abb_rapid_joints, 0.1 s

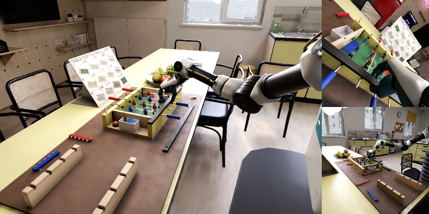R joints 35 40 63 42 -62 -27, 563 -562 853, 4 -13 -99, 99 10 3, 20, tips 15 30 124, 24 65 125, 6 65 126, -10 42 56, -22 42 51. Torso joints 335. Base. Camera 160 289 1286, 41 -79 -45, -89 -46 0
MoveAbsJ [35.0,39.8,63.0,42.5,-62.2,-26.8], vmax, fine, tool0;
g_MoveTo 19.9;
Set_thumb [14.5,29.7,124.4];
Set_index [23.9,64.5,125.4];
Set_middle [6.5,64.7,125.7];
Set_ring [-10.1,41.6,56.4];
Set_little [-21.8,41.6,50.9];
Set_torso [334.9];
Set_base [0.0,0.0,0.0];

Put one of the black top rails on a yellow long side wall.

g_MoveTo 33.6;
Set_thumb [14.5,22.6,124.4];
Set_index [24.0,71.2,125.4];
Set_middle [6.5,71.4,125.7];
Set_ring [-10.1,41.2,59.8];
Set_little [-21.8,40.6,54.4];
Set_base [0.0,-0.1,0.0];
